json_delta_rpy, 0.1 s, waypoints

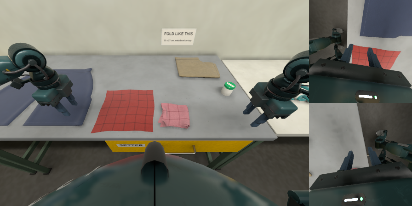R 359 -352 973, 1 0 -100, -100 -1 -1, 44. L 408 334 968, 0 0 -100, 100 -7 0, 44. Base. Head 0 48. Camera 108 1 1332, 67 0 -74, 0 -100 0

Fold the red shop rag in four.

{"right": {"position": {"x": 0.1, "y": -0.3, "z": -0.2}}, "left": {"position": {"x": 0.0, "y": -0.3, "z": -0.3}, "rotation": {"roll": 0.0, "pitch": -0.1, "yaw": -0.4}}, "base": {"forward": -8.5, "left": 61.9, "turn_left": 0.1}, "head": {"pan": 0.0, "tilt": -0.4}}
